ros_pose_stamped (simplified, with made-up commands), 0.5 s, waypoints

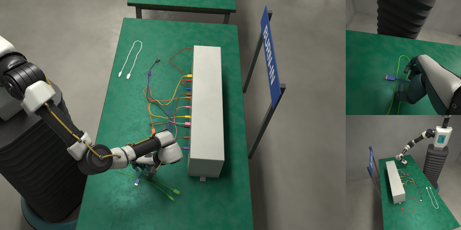R 169 -497 30, -30 -2 -95, -9 100 1, 17, tips 17 25 107, 17 69 108, 7 44 74, -10 40 66, -21 39 59. Base. Camera -245 -950 1344, 47 34 -82, 62 -78 3
pose: {position: {x: 0.1693, y: -0.4973, z: 0.0305}, orientation: {x: 0.047, y: -0.987, z: 0.004, w: 0.152}}
gripper: {position: 0.0169}
thumb: {thumb_x: 0.0167, thumb_y: 0.0248, thumb_z: 0.1065}
index: {index_x: 0.0173, index_y: 0.0695, index_z: 0.1078}
middle: {middle_x: 0.0066, middle_y: 0.0438, middle_z: 0.0742}
ring: {ring_x: -0.0098, ring_y: 0.0403, ring_z: 0.0659}
little: {little_x: -0.0211, little_y: 0.0394, little_z: 0.0592}
base: {forward: 0.0000, left: 0.0000, turn_left: 0.000}

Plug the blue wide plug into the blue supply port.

pose: {position: {x: 0.1422, y: -0.4968, z: -0.0064}, orientation: {x: 0.059, y: -0.987, z: 0.008, w: 0.149}}
thumb: {thumb_x: 0.0168, thumb_y: 0.0246, thumb_z: 0.1065}
index: {index_x: 0.0171, index_y: 0.0688, index_z: 0.1076}
middle: {middle_x: 0.0066, middle_y: 0.0438, middle_z: 0.0743}
ring: {ring_x: -0.0099, ring_y: 0.0401, ring_z: 0.0660}
little: {little_x: -0.0218, little_y: 0.0395, little_z: 0.0588}
base: {forward: -0.0001, left: 0.0000, turn_left: 0.000}
